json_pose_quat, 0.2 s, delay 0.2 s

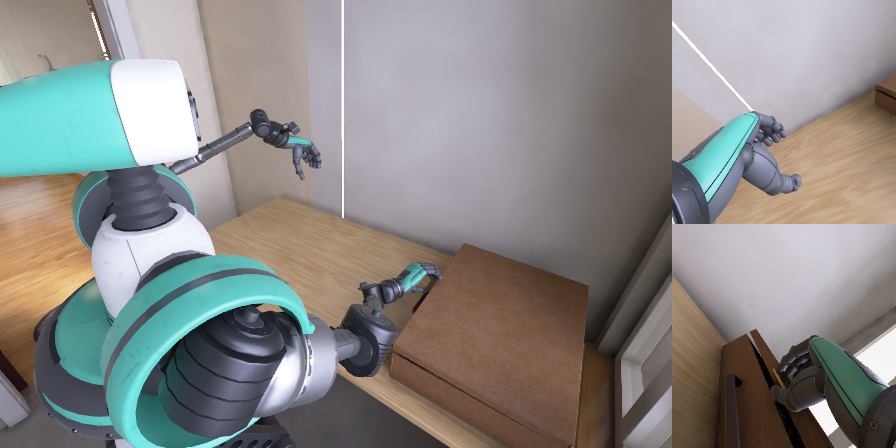R 684 -29 124, 74 -37 -56, 66 23 72, 24, tips 16 27 124, 21 65 125, 4 67 125, -12 66 121, -27 68 109. L 524 369 417, 22 -13 -97, -95 -27 -18, 61, tips 15 -9 124, 21 -85 125, 4 -85 125, -13 -85 122, -28 -88 109. Base. Camera -19 -452 785, 54 68 -50, 78 -63 -1
{"right": {"position": [0.684, -0.029, 0.124], "rotation": [0.450, 0.605, 0.642, 0.136], "gripper": 0.024, "thumb": [0.016, 0.027, 0.124], "index": [0.021, 0.065, 0.125], "middle": [0.004, 0.067, 0.125], "ring": [-0.012, 0.066, 0.121], "little": [-0.027, 0.068, 0.109]}, "left": {"position": [0.524, 0.369, 0.417], "rotation": [0.015, -0.788, 0.603, -0.126], "gripper": 0.061, "thumb": [0.015, -0.009, 0.124], "index": [0.021, -0.085, 0.125], "middle": [0.004, -0.085, 0.125], "ring": [-0.013, -0.085, 0.122], "little": [-0.028, -0.088, 0.109]}, "base": [0.000, 0.000, 0.000]}

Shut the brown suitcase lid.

{"right": {"position": [0.686, -0.033, 0.117], "rotation": [0.452, 0.597, 0.650, 0.132], "gripper": 0.009, "thumb": [0.010, 0.030, 0.123], "index": [0.021, 0.064, 0.125], "middle": [0.004, 0.064, 0.125]}, "left": {"position": [0.524, 0.368, 0.417], "gripper": 0.062, "index": [0.021, -0.086, 0.125], "little": [-0.028, -0.087, 0.109]}}
